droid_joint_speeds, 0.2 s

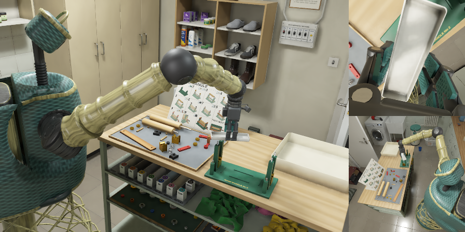R joints 137 32 28 91 -47 -65 59, 808 -308 218, -1 0 -100, -53 -85 1, 56. Torso joints 628. Base. Camera -106 -1324 908, 46 78 -41, 87 -49 4

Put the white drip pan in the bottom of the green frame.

[0.00, 0.00, -0.14, -0.16, 0.05, 0.01, 0.48, 0.55, -0.001, 0.000, 0.000, 0.00]
